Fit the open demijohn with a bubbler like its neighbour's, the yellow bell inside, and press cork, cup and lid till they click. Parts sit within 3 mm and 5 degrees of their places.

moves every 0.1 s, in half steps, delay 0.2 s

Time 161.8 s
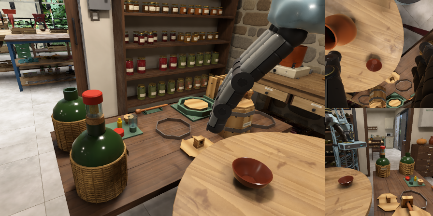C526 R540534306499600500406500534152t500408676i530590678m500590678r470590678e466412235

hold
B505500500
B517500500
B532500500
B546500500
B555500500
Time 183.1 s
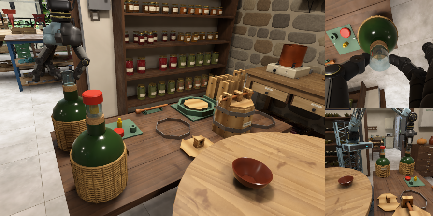C526 R417560428496600500402496479033t500473674i530595676m500529677r470595676e458434336

R500510500
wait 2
R500502500
R500496500
R500496500
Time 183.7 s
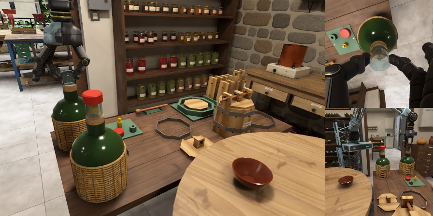C526 R417560428496600499402496479033t500473674i530595676m500529677r470595676e459434336

hold
R500496500
hold
Rt500530487i500499500m500453477r500499500
Rt500524493i500504498m500461486r500504498
Rt500495507i500514493m500493503r500514493
Rt500459508i500522487m500537506r500522487
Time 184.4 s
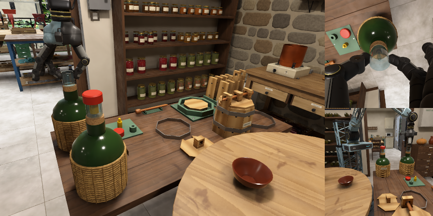C526 R417559428496600499402496479034t500472674i530595676m500529678r470595676e459434336

Rt500441501i500520487m500547503r500520487
Rt500445495i500515488m500550498r500515488
Ri500510492m500534493r500510492
hold
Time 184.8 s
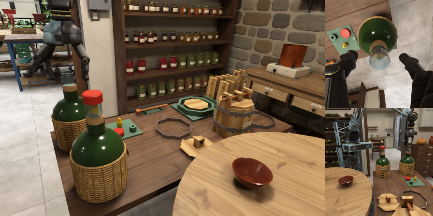C526 R417559428496600499402496479111t500431683i530617663m500565684r470617663e459434335

Rt500495498
R500500500m500501499
R498498506t500503499m500496500
R495494514500502500500t500506499m500492500
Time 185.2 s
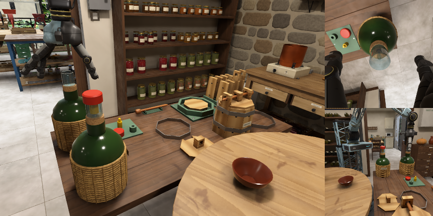C526 R417559428496600499402496479152t500410677i530625657m500589678r470625657e459434335

R492494524500504500500t500509499m500490500
R493494534500506500500t500510499m500490499
R498500540501506498500t500509499m500490499
R503506544501506498500t500508500m500490500
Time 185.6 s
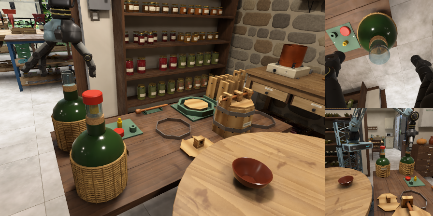C526 R416558432496600499402496480138t500417676i530625657m500579679r470625657e458435337

R505512544500506500500t500507500m500490500
R511518543500506500500t500507500m500489500
R518522540501506498500t500507500m500489500
R519524536501506498500t500507500m500488500
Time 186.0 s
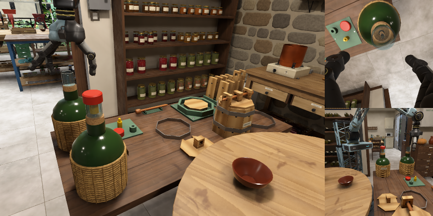C526 R416559441496600498401496485116t500427676i530625657m500566678r470625657e456440343

R518526533501506498500t500508500m500488500
R520530530501506498500t500509500m500488499
R523530529503506500500t500509500m500489494
R526532526502506501500t500509500m500489489
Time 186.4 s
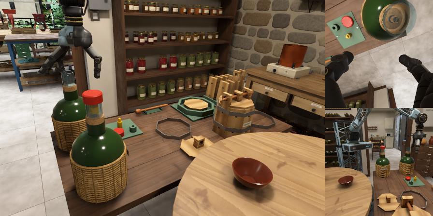C526 R420565449498600499401497489094t500435676i530625657m500552678r470625657e456447349

R526532526500506500500t500509499m500490485
R525534523501506498500t500509500m500490488
R525534523501506498500t500509497m500490493
R528534520501508498500t500510492m500490497
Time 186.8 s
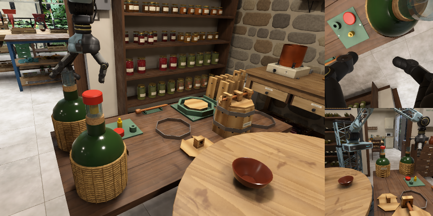C526 R426572454497600499400497494068t500445676i530625657m500536664r470625657e458453354

R528534520t500511487m500494499
R525536516500506500500t500511485m500495500
R527536514500506500500t500510489
R529536514501508498500t500509494
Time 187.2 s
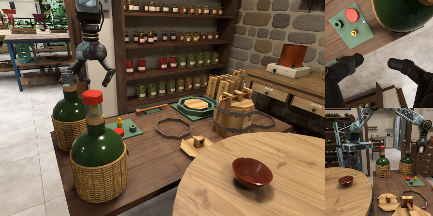C526 R431579458498600499400498498045t500459666i530625657m500527660r470625657e459459358

R529536511501506498500t500507498
R527536510501506498500t500506500
R529538508500506500500t500496503m500497499
R530538507502506501500t500503501m500501500
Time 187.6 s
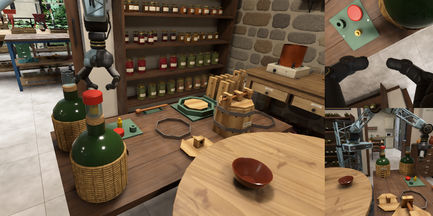C526 R437587461499600499400499503032t500469657i530625657m500524660r470625657e460464361

R529538504503506500500m500501500
R529538501501506498500
R527536500500506500500
R527538497500506500500
